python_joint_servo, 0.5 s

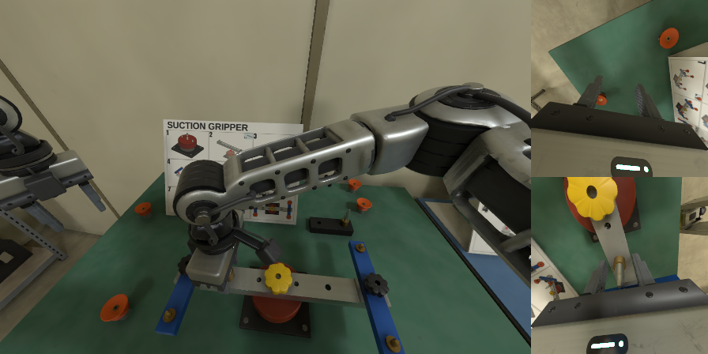R joints 100 -4 -99 105 -83 78 22, 276 93 103, 0 0 -100, -100 8 0, 44. L joints 117 90 -105 116 -85 101 -98, 330 411 172, 0 0 -100, 82 -57 0, 57. Torso joints 417. Base. Head 5 38. Camera 126 8 454, 79 7 -61, 9 -100 0
right.servo_j([1.747, -0.074, -1.733, 1.832, -1.445, 1.363, 0.383])
right.gripper.move(0.044)
left.servo_j([2.043, 1.575, -1.833, 2.031, -1.477, 1.758, -1.714])
left.gripper.move(0.057)
torso.move(0.417)
base.move(0.000, 0.000, 0.000)
head.move(0.094, 0.656)

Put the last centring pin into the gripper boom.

right.servo_j([1.814, -0.059, -1.643, 1.826, -1.358, 1.434, 0.366])
